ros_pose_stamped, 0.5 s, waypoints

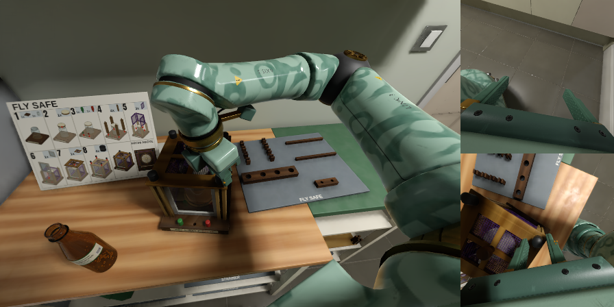R 381 -127 1046, 6 -21 -98, -96 -26 0, 35. L -97 336 468, -71 -1 -71, 12 98 -13, 110. Base. Head -27 44. Camera 149 -37 1352, 64 -32 -70, -45 -89 0
right_pose: {position: {x: 0.3805, y: -0.1272, z: 1.0462}, orientation: {x: 0.790, y: -0.603, z: 0.087, w: 0.066}}
right_gripper: {position: 0.0353}
left_pose: {position: {x: -0.0970, y: 0.3362, z: 0.4679}, orientation: {x: -0.080, y: -0.920, z: 0.037, w: 0.382}}
left_gripper: {position: 0.1100}
base: {forward: 0.0000, left: 0.0000, turn_left: 0.000}
head: {pan: -0.465, tilt: 0.773}

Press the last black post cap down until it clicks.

right_pose: {position: {x: 0.3806, y: -0.1268, z: 1.0595}, orientation: {x: 0.793, y: -0.608, z: 0.014, w: 0.011}}
left_pose: {position: {x: -0.0971, y: 0.3362, z: 0.4678}, orientation: {x: -0.080, y: -0.920, z: 0.037, w: 0.382}}
base: {forward: 0.0001, left: 0.0000, turn_left: 0.000}
